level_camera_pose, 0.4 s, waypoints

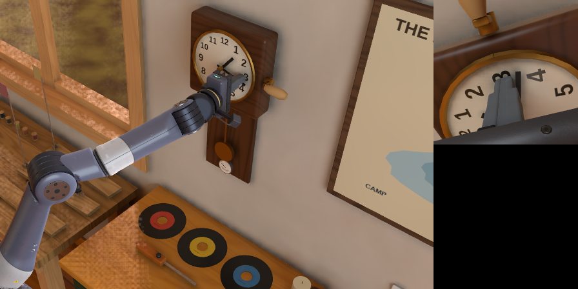R 96 715 1174, 59 -1 80, 1 100 1, 0. Camera 2258, 3 63 78, 100 -5 0
R524679543559499580501600501000

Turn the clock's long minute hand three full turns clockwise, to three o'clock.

R512695553559504581498600497000
